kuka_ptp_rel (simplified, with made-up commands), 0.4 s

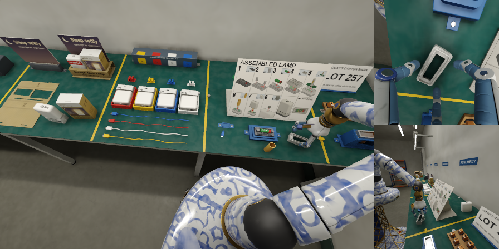R joints 42 58 33 87 -38 47 5, 552 -186 41, 0 1 -100, 100 1 0, 77, tips 0 -47 147, 40 23 147, -40 23 146. Torso joints 582. Base. Camera -2 180 788, 42 21 -88, 44 -90 0

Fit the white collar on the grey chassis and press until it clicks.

PTP_REL {A1 -0.65, A2 1.80, A3 -1.12, A4 -0.47, A5 -0.65, A6 -1.56, A7 0.31}
GRIP(77.0)
